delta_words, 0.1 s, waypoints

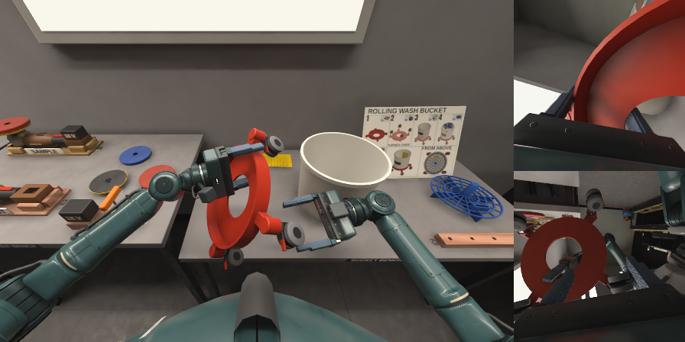R 87 392 248, -98 7 -20, 22 25 -94, 94. L 5 297 356, 94 -3 35, 6 100 -8, 78. Base. Head 0 42. Camera 629, 0 67 74, 100 0 0

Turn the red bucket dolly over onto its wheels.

R right 63 down 16 near 3 tipaway 15 ccw 7 tipright 14 L right 12 down 48 away 44 tipnear 8 ccw 6 tipleft 20 close 10 B500500500 E499496
